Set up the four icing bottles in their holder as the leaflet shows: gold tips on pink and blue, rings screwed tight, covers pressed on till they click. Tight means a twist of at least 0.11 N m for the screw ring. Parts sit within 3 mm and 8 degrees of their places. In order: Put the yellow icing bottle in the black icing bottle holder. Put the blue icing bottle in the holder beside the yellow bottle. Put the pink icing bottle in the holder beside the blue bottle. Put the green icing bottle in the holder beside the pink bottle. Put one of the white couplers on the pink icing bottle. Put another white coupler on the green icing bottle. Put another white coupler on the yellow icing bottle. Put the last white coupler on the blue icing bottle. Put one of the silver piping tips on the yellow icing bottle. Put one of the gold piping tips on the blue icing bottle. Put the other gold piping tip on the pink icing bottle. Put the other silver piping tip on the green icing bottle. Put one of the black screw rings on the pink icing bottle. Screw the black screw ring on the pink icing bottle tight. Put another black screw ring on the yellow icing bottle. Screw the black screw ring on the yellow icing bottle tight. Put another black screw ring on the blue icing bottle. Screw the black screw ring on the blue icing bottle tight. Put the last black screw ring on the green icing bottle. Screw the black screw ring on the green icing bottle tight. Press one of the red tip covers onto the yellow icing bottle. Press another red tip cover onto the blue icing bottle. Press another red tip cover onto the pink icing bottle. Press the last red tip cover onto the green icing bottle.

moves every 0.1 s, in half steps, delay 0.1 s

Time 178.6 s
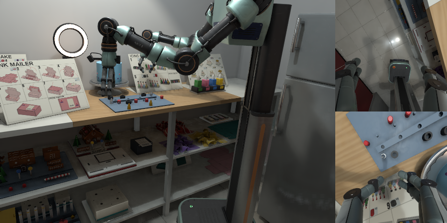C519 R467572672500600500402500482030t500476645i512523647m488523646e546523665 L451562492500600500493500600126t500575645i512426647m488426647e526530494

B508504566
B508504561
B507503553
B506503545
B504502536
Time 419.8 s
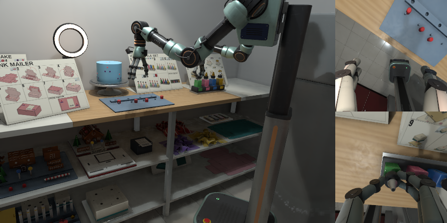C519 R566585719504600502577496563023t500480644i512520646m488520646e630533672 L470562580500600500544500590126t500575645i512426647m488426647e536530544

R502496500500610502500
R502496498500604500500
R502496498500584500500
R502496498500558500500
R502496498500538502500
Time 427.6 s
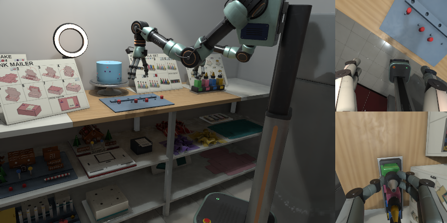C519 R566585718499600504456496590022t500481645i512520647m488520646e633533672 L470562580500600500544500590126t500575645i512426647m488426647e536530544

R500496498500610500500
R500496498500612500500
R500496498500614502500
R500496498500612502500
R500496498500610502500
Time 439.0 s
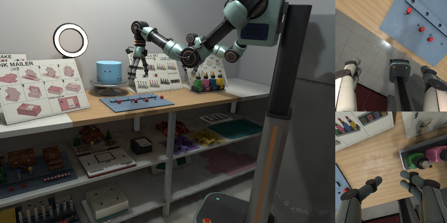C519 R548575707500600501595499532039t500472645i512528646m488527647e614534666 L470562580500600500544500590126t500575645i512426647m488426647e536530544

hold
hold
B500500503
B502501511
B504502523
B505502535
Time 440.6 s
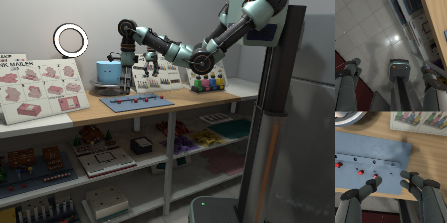C519 R477575653500600501569499572039t500472645i512528646m488527647e555534647 L466562504500600500498500600126t500575645i512426647m488426647e542530503

B508504558
B507504548
B505503537
R502498500 B503501524
B502500511
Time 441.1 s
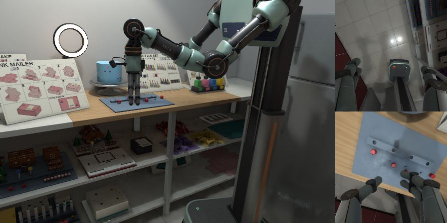C519 R456575619500600501552499585039t500472645i512528646m488527647e533535630 L477562471500600500477500597126t500575645i512426647m488426647e551530487

hold
hold
L502498502
hold
hold
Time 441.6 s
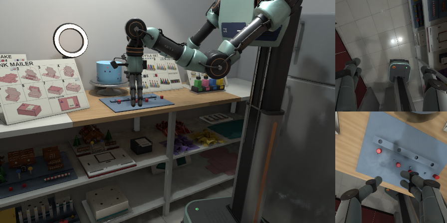C519 R455575618500600501552499586039t500472645i512528646m488527647e532534629 L477562471500600500476500597126t500575645i512426647m488426647e551530486

R506510501m500499499
R509528506500498500500t500506499i500495499m500494498
R515556515502492500500t500502500i500497500m500497499
R520578521504486499500t500507499i500494499m500494499
R525588522504484499500t500516495i500488497m500488497
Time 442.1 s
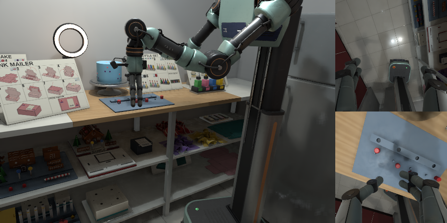C519 R457584620500600502548498588032t500475645i512525646m488524646e536537630 L477562471500600500476500597126t500575645i512426647m488426647e551530486

R522582520502484500500t500502500i500498500m500499500
R515562513502488500500t500495502i500503502m500504502
R507540505502492500500i500506502
R504520501
R502508500
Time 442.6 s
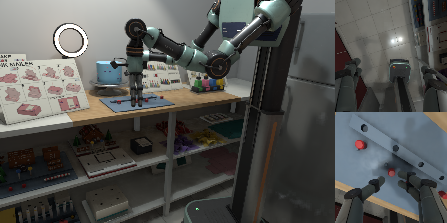C519 R460601624502600504538496592029t500477645i512523647m488523646e539539630 L477562471500600500476500597126t500575645i512426647m488426647e551530486

hold
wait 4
R502498500
hold
R504498499500498500500
R504498499
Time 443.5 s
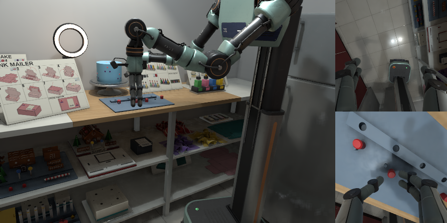C519 R460602624501600504538496592031t500475646i512524647m488524647e539539629 L477562471500600500476500597126t500575645i512426647m488426647e551530486

hold
R502500500
R502510500
R502520500
R502528500
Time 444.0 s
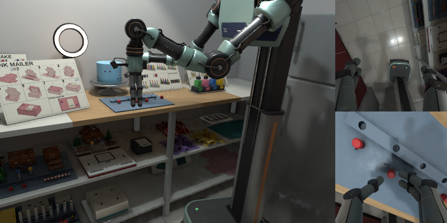C519 R460604624501600504537496593031t500475646i512524647m488524647e539539629 L477562471500600500476500597126t500575645i512426647m488426647e551530486

R504528499
R504520497
R502508498
R502502500
hold
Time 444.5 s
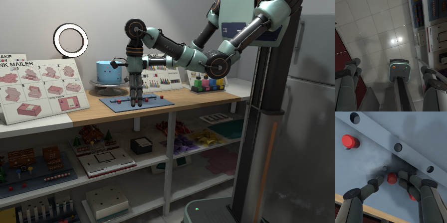C519 R460610624501600504537496593031t500475646i512524647m488524647e538539627 L477562471500600500476500597126t500575645i512426647m488426647e551530486

hold
Rt500505500i500495500m500494500
hold
Rt500505500i500495500m500494500
Rt500505500i500495500m500494500
Rt500505500i500495500m500494500
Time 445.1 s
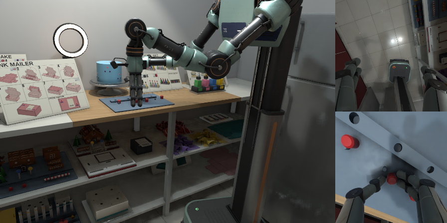C519 R460610624501600504537496593021t500480646i512519647m488518647e538539627 L477562471500600500476500597126t500575645i512426647m488426647e551530486

Rt500505500i500495500m500494500
Rt500505500i500495500m500494500
R502496500t500502499i500499499m500498499
R502486500t500506497i500496498m500495497
R502472502t500511495i500493497m500492496
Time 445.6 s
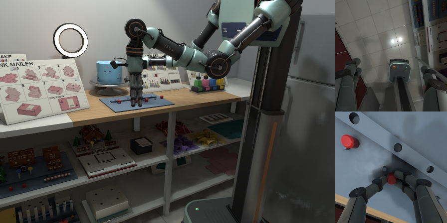C519 R460610625501600504537496593014t500484646i512515647m488514647e538539627 L477562471500600500476500597126t500575645i512426647m488426647e551530486

R503452514t500514494i500490496m500490495
R502434532t500513495m500490496
R503420556498500500500t500512495
R502414573498498500500i500491497
R501412579498496500500
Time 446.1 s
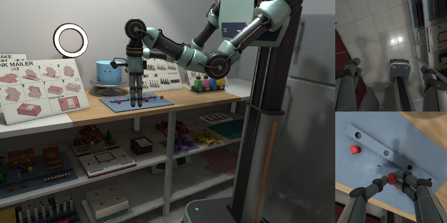C519 R460594633501600503537497593011t500485645i512515646m488512646e539537636 L477562470500600500476500597126t500575645i512426647m488426647e551530486

R501408579496496501500
R502408575
R502412571498496500500
R502426561
R503444546498498500500
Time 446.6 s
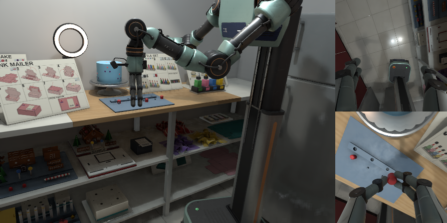C519 R460571654500600501534499594011t500485645i512515646m488512646e539523656 L477562471500600500476500597126t500575645i512426647m488426647e551530486

R502460532
R504472520
R504484509
R503490506
hold
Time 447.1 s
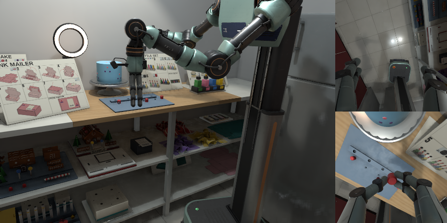C519 R460563661500600500533500594011t500485645i512515646m488512646e539516662 L477562471500600500476500597126t500575645i512426647m488426647e551530486

hold
hold
hold
R504496497
hold
hold
R504498497
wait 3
B500500495
B499499485
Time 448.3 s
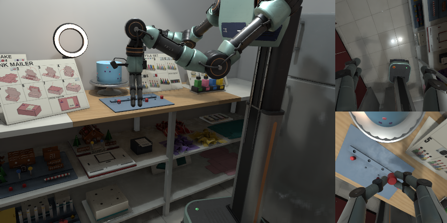C519 R460563661500600500533500594011t500485645i512515646m488512646e539516662 L477562471500600500476500597126t500575645i512426647m488426647e551530486

B497498474
B496497463
B496497453
B496497445
B495496437
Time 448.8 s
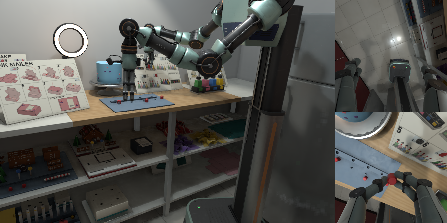C519 R479563684500600500547500588011t500485645i512515646m488512646e558516674 L468562493500600500491500600126t500575645i512426647m488426647e543530498

R501496496 B494495430
B493495425
B493495421
B493495421
B493495421
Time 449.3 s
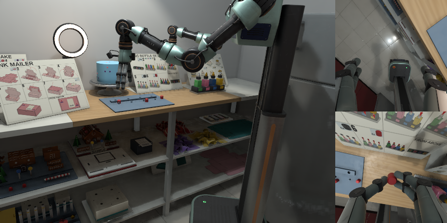C519 R523563718500600500570500572011t500485645i512515646m488512646e596516686 L459562538500600500519500598126t500575645i512426647m488426647e533530521

B492495421
B493496424
B494496429
Ri500490496m500491497 B494496433
B495496440
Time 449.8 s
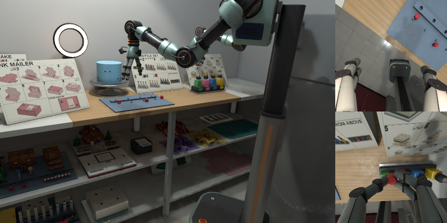C519 R570563736500600500586500552011t500485645i512515646m488512646e628516688 L463562578500600500543500590126t500575645i512426647m488426647e530530541

B496497450
B497497458
B497498468
B498499480
B499499491
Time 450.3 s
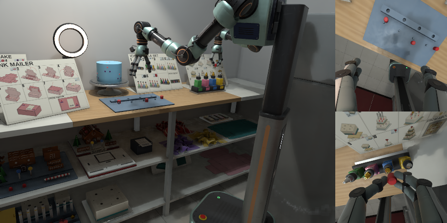C519 R602563742500600500593500537011t500485645i512514646m488513646e656516684 L471562604500600500557500582126t500575645i512426647m488426647e531530559

hold
hold
hold
hold
hold
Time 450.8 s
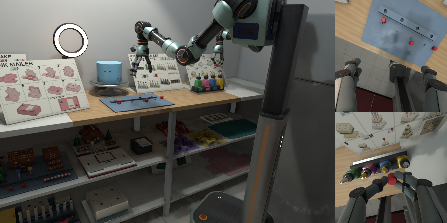C519 R603563742500600500593500537011t500485645i512514646m488513646e656516684 L471562605500600500557500582126t500575645i512426647m488426647e531530559

R512500500
R524506506
R537512513504498497500
R548516517503496495500
R541516512504496497500
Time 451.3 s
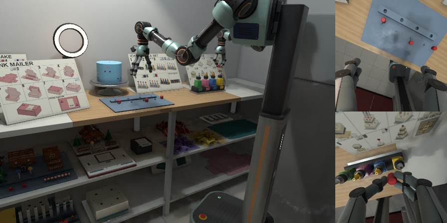C519 R609565745502600502593498538011t500485645i512514646m488513646e659515684 L471562604500600500557500582126t500575645i512426647m488426647e531530559

R525516505504498497500
R513510502
R504506497
hold
hold
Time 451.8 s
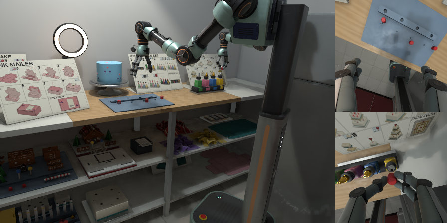C519 R613569747503600503592496539011t500485645i512514646m488513646e662514683 L471562604500600500557500582126t500575645i512426647m488426647e531530559

R502498498
hold
hold
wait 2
R500498498
R500500500
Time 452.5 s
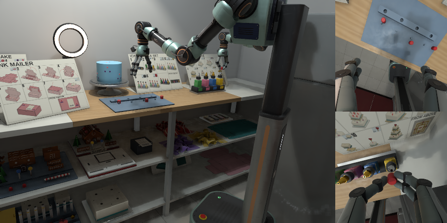C519 R613569747503600503592496539011t500485645i512514646m488513646e662514683 L471562604500600500557500582126t500575645i512426647m488426647e531530559

R499502504498500500500
R499504504
R499506504498500498500
R500506502
R500506502
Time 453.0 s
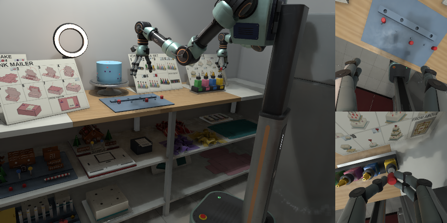C519 R613571749504600501592496539011t500485645i512514646m488513646e658516684 L471562605500600500557500582126t500575645i512426647m488426647e531530559

R500506500
R500508498
R501508496
R502508498
R502508498
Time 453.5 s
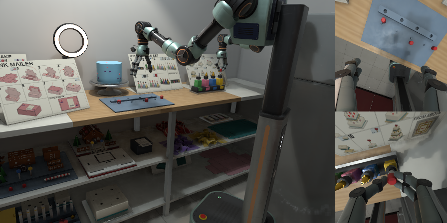C519 R613573749504600501592496539011t500485645i512514646m488513646e657516683 L471562604500600500557500582126t500575645i512426647m488426647e531530559

R501506496
R501506496
R501508496
R501508496
R501508496
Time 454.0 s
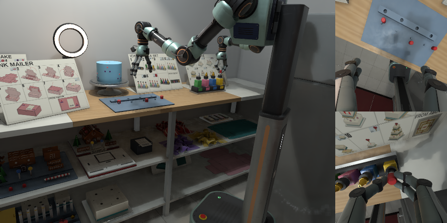C519 R613577750504600501592496539011t500485645i512514646m488513646e656518683 L471562604500600500557500582126t500575645i512426647m488426647e531530559

R500506498
hold
R501502496
hold
hold
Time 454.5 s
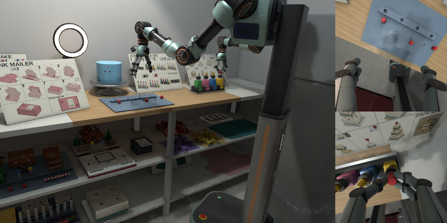C519 R613578749504600501592496539011t500486645i512514646m488513646e655518682 L471562604500600500557500582126t500575645i512426647m488426647e531530559

R502498498
hold
hold
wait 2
R502498498
hold
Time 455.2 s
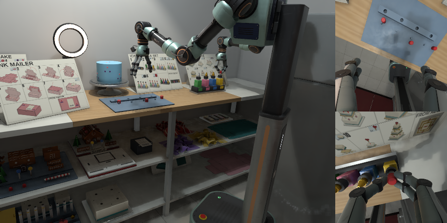C519 R613577750504600501592496539011t500486645i512514646m488513646e655518683 L471562604500600500557500582126t500575645i512426647m488426647e531530559

hold
Ri500491497m500492497
R501500496t500505498i500496499m500496499
R501502496t500499500i500501500m500501500
Rt500498500i500502500m500502500
R501500496t500497500i500503500m500503500
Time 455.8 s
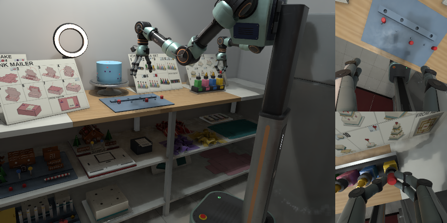C519 R613578750504600501592496539013t500484645i512515646m488514647e656518682 L471562604500600500557500582126t500575645i512426647m488426647e531530559

R501488496t500497500i500504500m500504500
R499472496t500492500i500508500m500509500
R493458485i500506500
R486452470500502502500
R476458452499504504500
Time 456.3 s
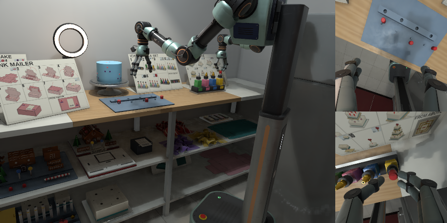C519 R611571747503600502592496538030t500476645i512523646m488523647e659516683 L471562605500600500557500582126t500575645i512426647m488426647e531530559

R468468441499504504500
R472480448499504504500
R478488461
R487494476498502502500
R493494487
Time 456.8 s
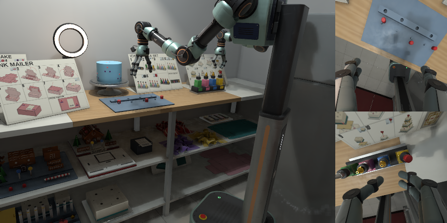C519 R605566736501600501593499536031t500475645i512523646m488524647e663516682 L471562604500600500557500582126t500575645i512426647m488426647e531530559

hold
R501496496
hold
hold
B501501502
B503502510
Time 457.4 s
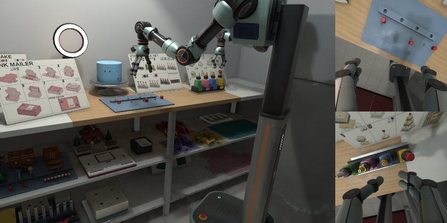C519 R604566735500600500593500536031t500475645i512523646m488524647e663516682 L471562604500600500557500582126t500575645i512426647m488426647e531530559

B505505521
R497498496500500500500 B508508531
B511511541
B513514551
R499496494 B515516560
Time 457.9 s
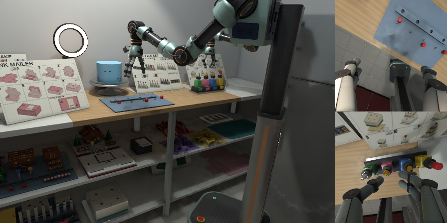C519 R580566732500600500589500545031t500475645i512523646m488524647e647516684 L462562587500600500548500588126t500575645i512426647m488426647e527530551

B517518567
B518519571
B519521577
B520521579
B520522580
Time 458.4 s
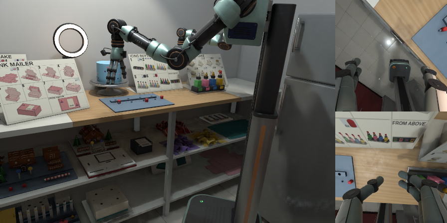C519 R523566712500600500574500567031t500475645i512523646m488524647e603516684 L446562541500600500524500597126t500575645i512426647m488426647e519530524

B520522580
B519521577
B518519573
B517518569
B516517564
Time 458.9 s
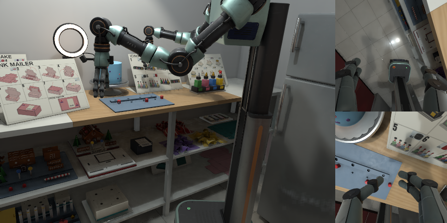C519 R465566669500600500550500587031t500475645i512523646m488524647e545515666 L445562483500600500492500600126t500575645i512426647m488426647e520530487

B513515555
B511512546
B509509536
B507507526
B504504515
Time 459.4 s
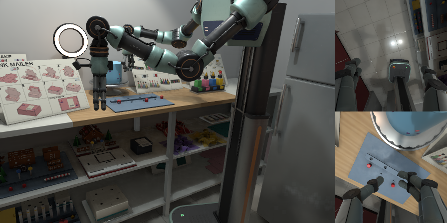C519 R441566641500600500535500594031t500475645i512523646m488524647e521515650 L452562454500600500476500597126t500575645i512426647m488426647e525530470

hold
hold
hold
hold
hold
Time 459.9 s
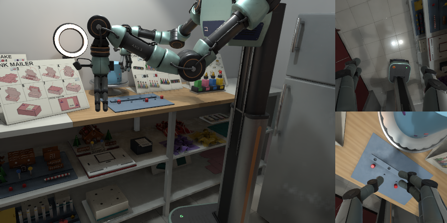C519 R441566640500600500534500594031t500475645i512523646m488524647e520515649 L452562454500600500476500597126t500575645i512426647m488426647e526530469

hold
hold
hold
hold
R503506493
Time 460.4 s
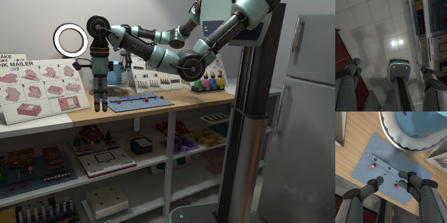C519 R440566640500600500534500594031t500475645i512523646m488524647e520515649 L452562453500600500476500597126t500575645i512426647m488426647e526530469

R500518482500504500500
R495536466500518500500
R494552456502532500500
R491570445502546498500
R490582439502558498500
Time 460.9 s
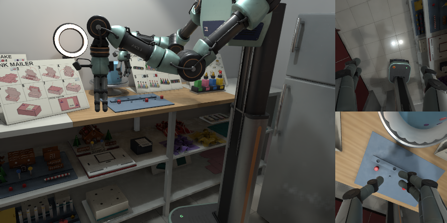C519 R439576633501600500549499587031t500475645i512523646m488524647e518523642 L452562453500600500476500597126t500575645i512426647m488426647e526530469

R489584435502562500500
R490580437504560499500
R492566449504552499500
R497554464502540500500
R500538480500528502500
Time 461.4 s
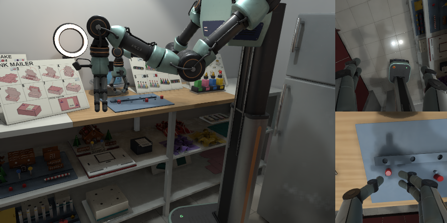C519 R436598617503600501588496548031t500475645i512523646m488524647e514536620 L452562453500600500476500597126t500575645i512426647m488426647e526530469

R502524491500516502500
R504514497502508500500
R502506500500504500500
R502500500500502500500
hold
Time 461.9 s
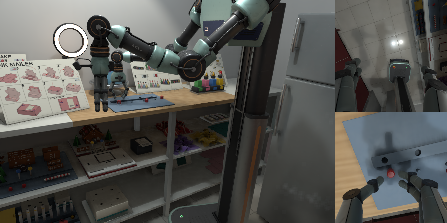C519 R436603616503600501592497540031t500475645i512523646m488524647e513537618 L452562453500600500476500597126t500575645i512426647m488426647e526530469

hold
hold
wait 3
R500510500
R498522500500500502500
R500528498
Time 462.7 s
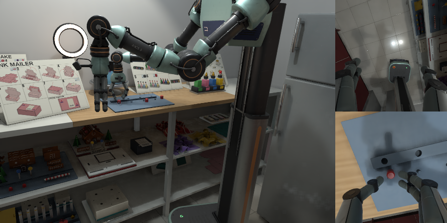C519 R435604616503600501592496540031t500475645i512523646m488524647e513537618 L452562453500600500476500597126t500575645i512426647m488426647e526530469

R500526498
R502520500
R504510499
hold
hold
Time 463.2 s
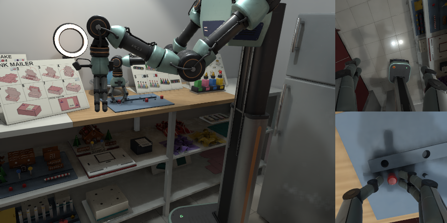C519 R435610616503600501592497540031t500475645i512523646m488524647e512537615 L452562453500600500476500597126t500575645i512426647m488426647e526530469

hold
R502498500t500503500i500497500m500496500
Rt500504500i500496500m500495500
Rm500495500
Rt500504500i500496500m500495500
Rt500504500i500496500m500495500
Rt500504500m500495500
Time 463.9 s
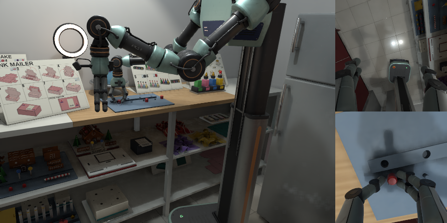C519 R435610616503600502592497540023t500479645i512520646m488518647e512537615 L452562453500600500476500597126t500575645i512426647m488426647e526530469

Rt500504500i500496500m500495500
R504494499t500504501i500496501m500495500
R504484499t500504501m500495500
R502470502t500501500i500500499m500499500
R503446514t500505497i500497498m500496498
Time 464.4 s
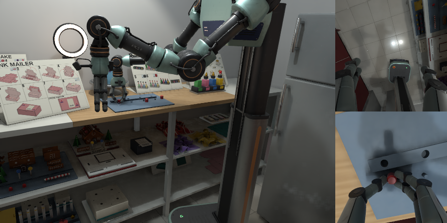C519 R435608616503600502592497540013t500484647i512515647m488513647e513537616 L452562453500600500476500597126t500575645i512426647m488426647e526530469

R503422528t500510495i500493497m500492497
R504402544498496500500t500513494i500490497m500490496
R505394556498494502500
R504388562498492502500m500490496
R505392558498492502500
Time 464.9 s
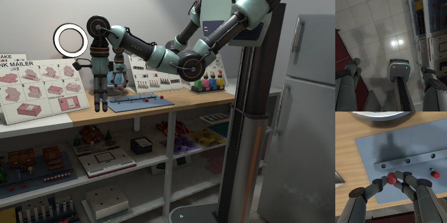C519 R435588625501600501591498542011t500485645i512515646m488512647e514532629 L452562453500600500476500597126t500575645i512426647m488426647e526530469

R504404550498492500500i500490496
R505424538498494500500
R503444526
R503464518500498500500
R504478509
